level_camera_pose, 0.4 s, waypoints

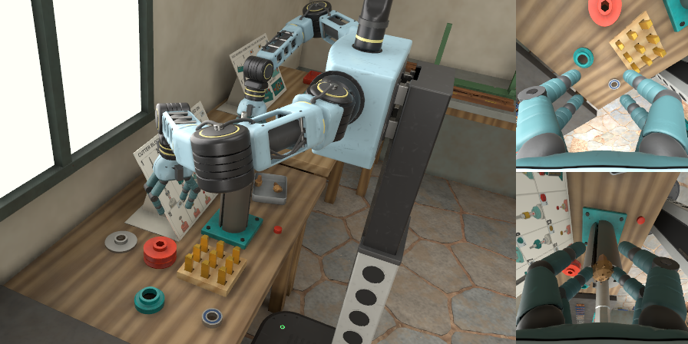R 42 682 1252, -4 98 -19, 97 0 -23, 38, tips 19 -27 131, 19 27 131, -19 19 130, -19 -19 130. L -131 673 902, 0 100 0, 88 0 47, 50, tips 19 33 131, 19 -33 131, -19 -33 131, -19 33 131. Base. Camera 954, 6 53 85, 99 -11 0
R511671563496598481597500477038t500500500i500500500m500500500r500500500 L467668475500600500588500547050t500500500i500500500m500500500r500500500 B500500500

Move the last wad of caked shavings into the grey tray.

R530702585500600498599500512038t500501500i500499500m500484494r500516494 L467668476500600500588500547051t500500499
